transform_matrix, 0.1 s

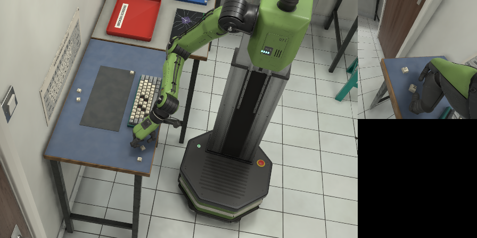R 391 -393 17, 0 -2 -100, 71 -70 2, 20, tips 17 23 107, 17 72 108, 6 43 74, -10 40 66. Base. Camera 1375 -138 1517, -61 -8 -79, -26 96 10
matrix: 0.705 0.710 0.003 0.391 0.709 -0.705 -0.019 -0.393 -0.011 0.015 -1.000 0.017; gripper: 0.020; thumb: 0.017 0.023 0.107; index: 0.017 0.072 0.108; middle: 0.006 0.043 0.074; ring: -0.010 0.040 0.066
base: 0.000 0.000 0.000

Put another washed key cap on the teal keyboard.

matrix: 0.685 0.728 0.008 0.396 0.728 -0.685 -0.023 -0.393 -0.011 0.022 -1.000 0.013; thumb: 0.017 0.023 0.106; middle: 0.007 0.044 0.074; ring: -0.010 0.040 0.065
